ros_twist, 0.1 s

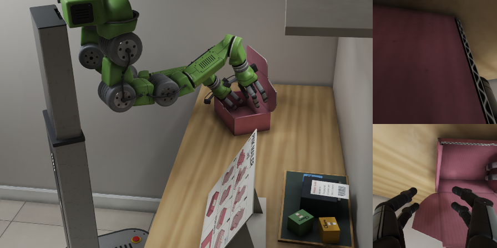R 615 -128 1023, 42 0 -91, 0 100 0, 70, tips 18 -43 147, 18 43 147, -18 43 147, -18 -43 147. L 644 108 887, 67 4 -74, -4 100 1, 31, tips 18 28 145, 18 -18 143, -18 -23 145, -18 25 145. Base. Camera -269 -1778 1931, 30 82 -48, 94 -35 -3

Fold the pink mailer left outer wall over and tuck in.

right_twist: {linear: {x: 0.000, y: 0.000, z: 0.000}, angular: {x: 0.00, y: 0.00, z: 0.00}}
right_gripper: {position: 0.070}
right_thumb: {thumb_x: 0.000, thumb_y: 0.000, thumb_z: 0.000}
right_index: {index_x: 0.000, index_y: 0.000, index_z: 0.000}
right_middle: {middle_x: 0.000, middle_y: 0.000, middle_z: 0.000}
right_ring: {ring_x: 0.000, ring_y: 0.000, ring_z: 0.000}
left_twist: {linear: {x: 0.000, y: 0.000, z: 0.000}, angular: {x: 0.00, y: 0.00, z: 0.00}}
left_gripper: {position: 0.072}
left_thumb: {thumb_x: 0.000, thumb_y: 0.000, thumb_z: 0.000}
left_index: {index_x: 0.000, index_y: -0.075, index_z: 0.003}
left_middle: {middle_x: 0.000, middle_y: -0.019, middle_z: 0.004}
left_ring: {ring_x: 0.000, ring_y: 0.014, ring_z: 0.008}
cmd_vel: {linear: {x: 0.000, y: 0.000}, angular: {z: 0.00}}
